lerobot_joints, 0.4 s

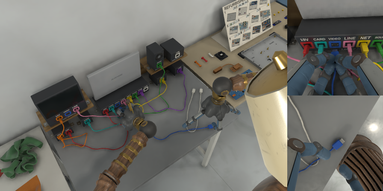R joints 73 81 -112 131 -112 80 81, 476 -316 70, 0 0 -100, -94 34 0, 32, tips 0 -26 163, 146 0 158, 0 26 162, -146 0 158. L joints 32 49 -98 96 -10 -71 -147, 812 17 40, 86 2 -51, 36 -73 58, 5, tips 0 12 179, 13 0 179, 0 -12 179, -12 0 179. Torso joints 352. Base. Camera 87 302 1184, 52 -31 -80, -56 -83 -5
{"right_j1.pos": 73.2, "right_j2.pos": 80.6, "right_j3.pos": -111.9, "right_j4.pos": 130.7, "right_j5.pos": -112.0, "right_j6.pos": 80.2, "right_j7.pos": 81.4, "right_grip.pos": 17, "right_thumb_x.pos": 0.0, "right_thumb_y.pos": -26.1, "right_thumb_z.pos": 163.2, "right_index_x.pos": 146.0, "right_index_y.pos": 0.0, "right_index_z.pos": 157.6, "right_middle_x.pos": 0.1, "right_middle_y.pos": 25.8, "right_middle_z.pos": 162.4, "right_ring_x.pos": -146.0, "right_ring_y.pos": -0.2, "right_ring_z.pos": 157.6, "left_j1.pos": 32.2, "left_j2.pos": 48.7, "left_j3.pos": -98.4, "left_j4.pos": 96.3, "left_j5.pos": -10.5, "left_j6.pos": -71.0, "left_j7.pos": -146.7, "left_grip.pos": 2, "left_thumb_x.pos": 0.0, "left_thumb_y.pos": 12.2, "left_thumb_z.pos": 179.2, "left_index_x.pos": 13.2, "left_index_y.pos": -0.1, "left_index_z.pos": 179.3, "left_middle_x.pos": 0.3, "left_middle_y.pos": -12.2, "left_middle_z.pos": 179.0, "left_ring_x.pos": -12.3, "left_ring_y.pos": 0.3, "left_ring_z.pos": 179.0, "t1.pos": 352.1, "forward.pos": 0.0, "left.pos": 0.0, "turn_left.pos": 0.0}

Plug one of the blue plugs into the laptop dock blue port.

{"right_j1.pos": 73.2, "right_j2.pos": 80.5, "right_j3.pos": -112.0, "right_j4.pos": 130.7, "right_j5.pos": -112.0, "right_j6.pos": 80.2, "right_j7.pos": 81.4, "right_grip.pos": 17, "right_thumb_x.pos": 0.0, "right_thumb_y.pos": -25.6, "right_thumb_z.pos": 162.6, "right_index_x.pos": 145.9, "right_index_y.pos": 0.0, "right_index_z.pos": 157.7, "right_middle_x.pos": 0.2, "right_middle_y.pos": 25.2, "right_middle_z.pos": 162.2, "right_ring_x.pos": -146.0, "right_ring_y.pos": -0.2, "right_ring_z.pos": 157.7, "left_j1.pos": 30.7, "left_j2.pos": 49.6, "left_j3.pos": -98.7, "left_j4.pos": 95.1, "left_j5.pos": -12.0, "left_j6.pos": -72.3, "left_j7.pos": -149.1, "left_grip.pos": 0, "left_thumb_x.pos": 0.0, "left_thumb_y.pos": 12.3, "left_thumb_z.pos": 179.3, "left_index_x.pos": 12.2, "left_index_y.pos": -0.4, "left_index_z.pos": 179.3, "left_middle_x.pos": -12.6, "left_middle_y.pos": 6.7, "left_middle_z.pos": 166.9, "left_ring_x.pos": 8.4, "left_ring_y.pos": -10.8, "left_ring_z.pos": 165.9, "t1.pos": 352.5, "forward.pos": -0.1, "left.pos": 0.0, "turn_left.pos": 0.0}
